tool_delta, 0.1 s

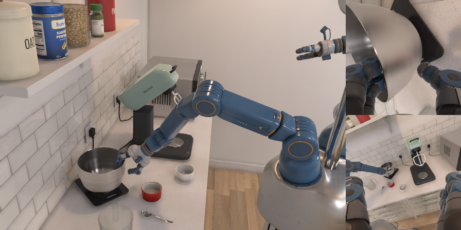R 567 302 1300, -95 27 17, 27 37 89, 115, tips 0 -72 116, 15 70 117, -15 70 117. L -164 780 1103, -70 71 5, 71 70 -5, 40, tips 0 32 116, 15 -31 117, -15 -31 117. Camera 1835, 2 43 90, 100 -5 0

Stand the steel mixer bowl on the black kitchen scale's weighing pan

R500500500 L500497496500500500501t500500500i500499500m500500500
